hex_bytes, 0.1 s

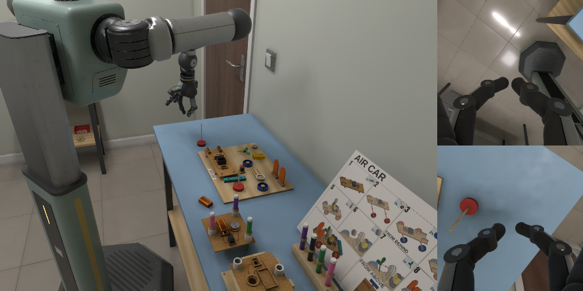R -127 609 1285, -6 100 5, -75 -8 65, 12, tips 0 -15 145, 23 100 131, 0 15 147, -23 100 131. L -557 348 1492, 0 100 0, 80 0 -60, 3, tips 0 11 145, 23 -101 131, 0 -9 146, -23 -101 131. Base. Camera 743, 1 52 86, 100 -2 0

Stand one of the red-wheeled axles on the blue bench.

8016FC7DB800800800DF88008008008008008008008008008008008008008087FD800800800F92800800800800800800800800800800800800800800800
